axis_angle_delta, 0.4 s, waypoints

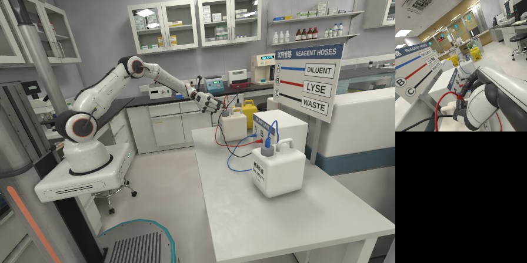R 753 272 216, 87 -22 -44, -24 -97 2, 1, tips 25 50 155, 26 81 157, 9 64 89, -15 62 79, -32 60 72. Base. Camera 446 -725 495, 11 92 -38, 98 -17 -11

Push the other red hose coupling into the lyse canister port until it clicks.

position: 0.3 0.0 0.0; rotation: 0.18 -0.48 0.86 0.4; gripper: 0.0; thumb: 0.0 0.7 -0.3; index: 0.1 -0.7 -0.3; middle: 0.0 0.1 -0.1; ring: 0.0 0.0 -0.1; little: 0.0 0.0 0.0
base: 0.0 0.0 0.0
